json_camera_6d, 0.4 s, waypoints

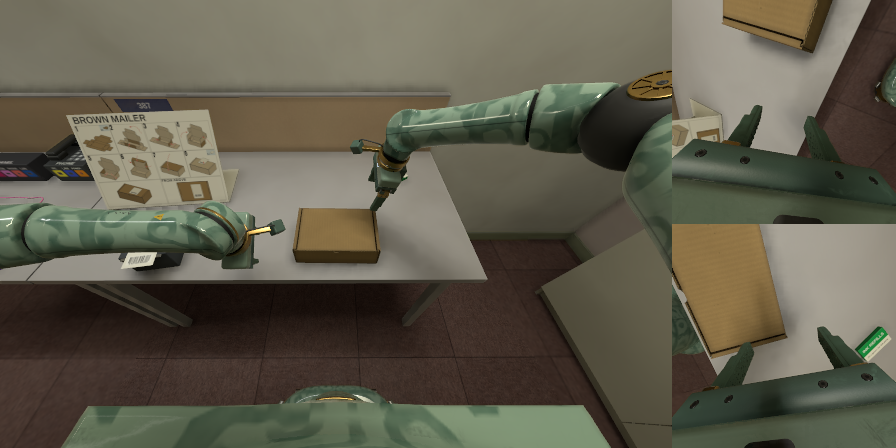R 105 -89 626, -17 46 87, 2 -88 47, 90. L -201 55 549, -5 22 98, 4 98 -21, 60. Base. Head 0 52. Camera 1344, 0 -62 -78
{"right": {"position": [0.105, -0.089, 0.626], "rotation": [-0.985, -0.102, -0.142, 0.024, -0.883, 0.468], "gripper": 0.090}, "left": {"position": [-0.201, 0.055, 0.549], "rotation": [0.998, -0.024, 0.060, 0.036, 0.976, -0.213], "gripper": 0.060}, "base": [0.000, 0.000, 0.000], "head": [-0.001, 0.901]}

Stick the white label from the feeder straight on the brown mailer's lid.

{"right": {"position": [0.105, -0.089, 0.626], "rotation": [-0.984, -0.103, -0.143, 0.025, -0.884, 0.467], "gripper": 0.090}, "left": {"position": [-0.361, 0.080, 0.527], "rotation": [0.993, -0.071, 0.094, 0.046, 0.969, 0.243], "gripper": 0.060}, "base": [0.000, 0.000, 0.000], "head": [0.000, 0.901]}
